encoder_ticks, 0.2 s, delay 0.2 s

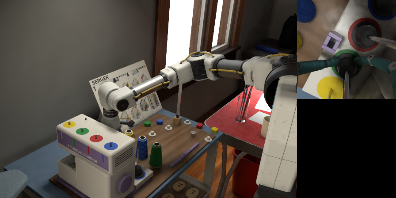R joints 75 35 -95 88 77 -76 -21, 625 -176 845, 0 0 -100, 24 97 0, 32, tips 0 -22 198, 20 11 199, -19 11 199. Torso joints 430. Base. Camera 67 786 1668, 35 -83 -44, -91 -41 4
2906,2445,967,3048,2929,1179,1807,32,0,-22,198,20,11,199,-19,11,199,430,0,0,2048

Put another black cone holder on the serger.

2909,2447,969,3051,2930,1176,1807,29,0,-23,198,21,11,199,-20,11,199,430,0,0,2048
